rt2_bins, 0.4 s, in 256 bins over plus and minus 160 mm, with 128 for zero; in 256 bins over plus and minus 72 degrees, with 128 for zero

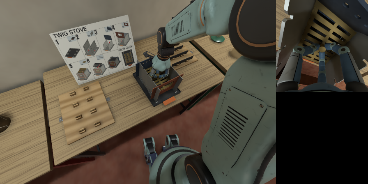R 424 40 79, 3 1 -100, 40 -92 1, 14, tips 0 -15 146, 14 9 146, -12 7 146. Camera 41 202 615, 47 -6 -88, -12 -99 0

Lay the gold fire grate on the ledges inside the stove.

0 128 128 117 128 128 128 203 128 128 128 128 128 128 128 128 128
